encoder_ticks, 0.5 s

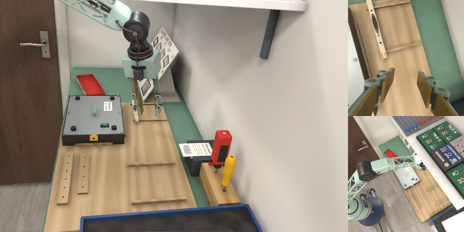R joints 8 44 71 9 54 -79, 1016 -87 119, 19 10 -98, 91 -40 14, 58. Torso joints 31. Base. Camera 834 -1203 739, 22 84 -49, 98 -19 10
2134,2551,2862,2150,2666,1149,58,31,0,0,2048

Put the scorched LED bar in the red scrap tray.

2035,2573,2832,2062,2769,1073,58,31,0,0,2048
